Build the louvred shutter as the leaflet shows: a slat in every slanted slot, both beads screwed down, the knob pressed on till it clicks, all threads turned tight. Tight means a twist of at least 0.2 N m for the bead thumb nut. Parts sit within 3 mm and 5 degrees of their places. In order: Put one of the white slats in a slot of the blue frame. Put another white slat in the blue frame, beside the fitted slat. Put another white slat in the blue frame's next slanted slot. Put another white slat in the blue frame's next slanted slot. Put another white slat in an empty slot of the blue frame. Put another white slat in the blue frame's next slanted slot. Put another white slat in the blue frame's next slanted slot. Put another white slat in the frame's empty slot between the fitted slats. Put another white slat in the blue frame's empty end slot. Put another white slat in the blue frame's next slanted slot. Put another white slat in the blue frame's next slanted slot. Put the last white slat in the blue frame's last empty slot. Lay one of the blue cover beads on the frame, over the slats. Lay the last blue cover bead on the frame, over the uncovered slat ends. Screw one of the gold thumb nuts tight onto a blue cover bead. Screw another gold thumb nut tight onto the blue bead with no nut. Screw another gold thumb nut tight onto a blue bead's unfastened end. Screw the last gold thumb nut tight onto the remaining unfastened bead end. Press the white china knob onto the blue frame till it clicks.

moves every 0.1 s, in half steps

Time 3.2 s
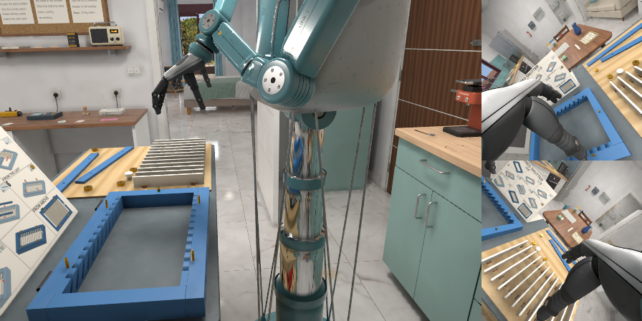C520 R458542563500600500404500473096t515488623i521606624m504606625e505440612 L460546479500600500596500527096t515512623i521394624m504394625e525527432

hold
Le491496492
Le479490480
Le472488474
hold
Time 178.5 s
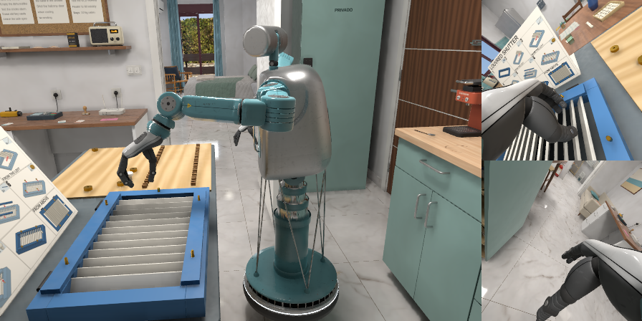C520 R506642714508600499401508514096t515488623i521606624m504606625e560534742 L428594472500600500589500546040t515481625i521425626m504426625e522552476

L429502584500478500500
L432500587500478500500
L436500589500480500500
L440500590500480502500
L443502593500478500500
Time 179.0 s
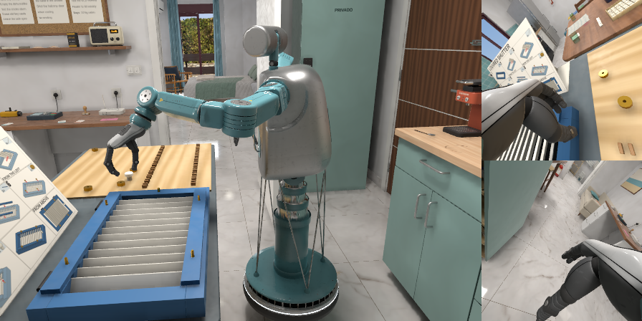C520 R506642714508600499401508514096t515488623i521606624m504606625e560534742 L410595495500600500578500562040t515481625i521425626m504426625e497556482

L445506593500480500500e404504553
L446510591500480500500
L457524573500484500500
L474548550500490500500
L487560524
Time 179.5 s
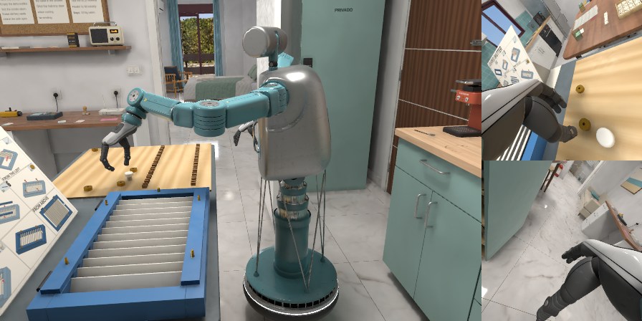C520 R506642714508600499401508514096t515488623i521606624m504606625e560534742 L398600515500600500568500574040t515481625i521425626m504426625e477558495

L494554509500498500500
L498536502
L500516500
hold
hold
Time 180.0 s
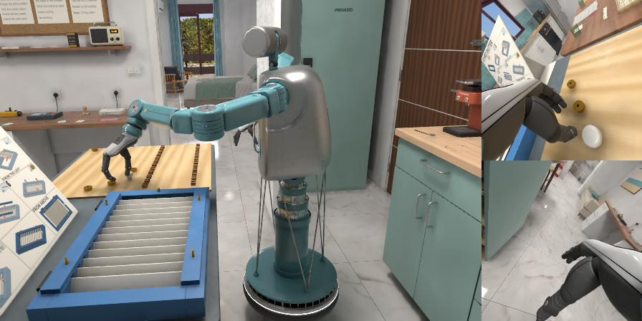C520 R506642714508600499401508514096t515488623i521606624m504606625e560534742 L398608517501600500567500574040t515481625i521425626m504426625e476562496

hold
L489482502
L471466505
L439472513
L415490518
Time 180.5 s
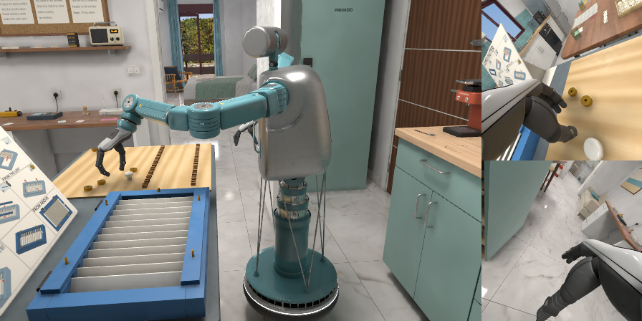C520 R506642714508600499401508514096t515488623i521606624m504606625e560534742 L391604518501600500567500574040t515481625i521425626m504426625e472560501

L426518516
L453534509500500502500
L479528502
L494512501
Le502494498
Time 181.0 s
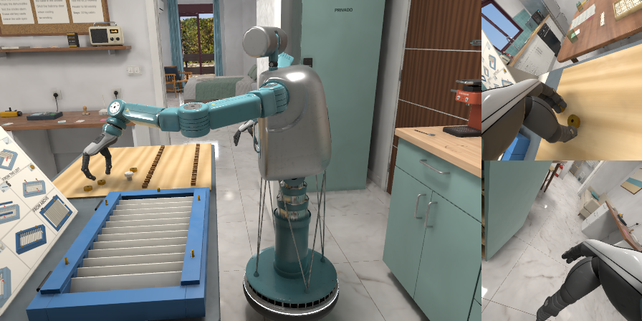C520 R506642714508600499401508514096t515488623i521606624m504606625e560534742 L380608520500600500567500574040t515481625i521425626m504426625e464562510

hold
hold
hold
hold
L500514500
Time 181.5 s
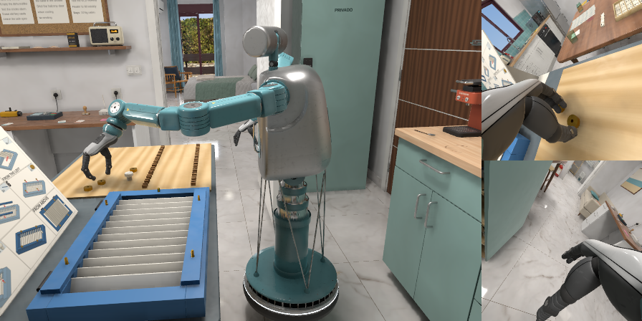C520 R506642714508600499401508514096t515488623i521606624m504606625e560534742 L380608520500600500567500574040t515481625i521425626m504426625e465561510

L500528500t500496500i500503500m500503500
L500532500t500494500i500505500m500505500
L500526500i500505500m500505500
L500516500t500495500i500506500m500505500
Lt500495500i500506500m500505500
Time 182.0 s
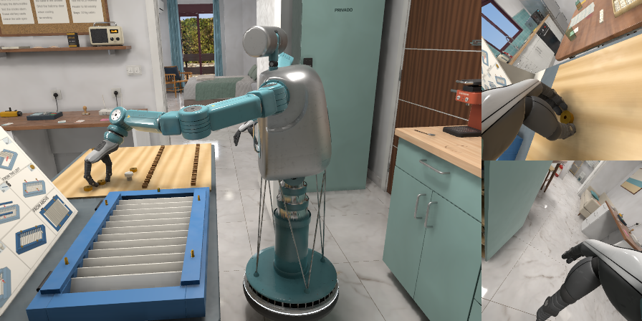C520 R506642714508600499401508514096t515488623i521606624m504606625e560534742 L380615520500600500567500574029t516476625i521431626m504431625e465564511

Lt500495500i500506500m500505500
Lt500494500i500506500m500505500
Lt500499500i500506500m500505500
Li500501500m500505500
Lt500495499i499504499m500501500
Lt501487497i499507498m500501499
